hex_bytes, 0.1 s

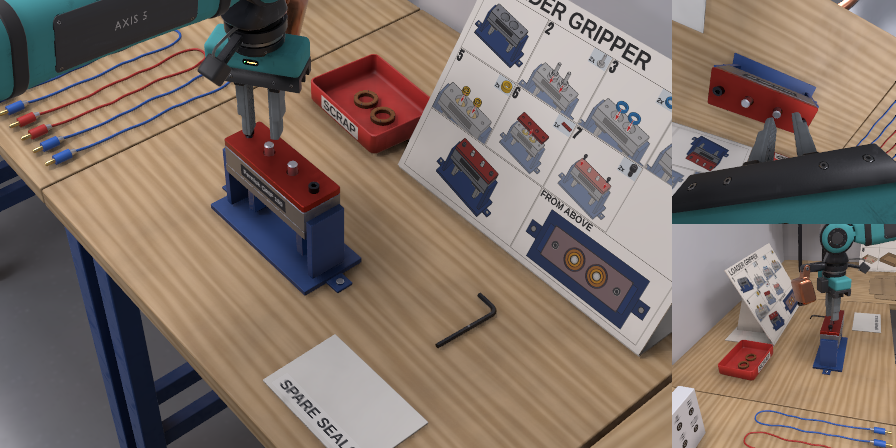R -88 798 987, 0 100 -1, -96 1 27, 24. Camera 956, 0 70 72, 100 0 0

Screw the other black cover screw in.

7B283C81080A7F85E8C8F
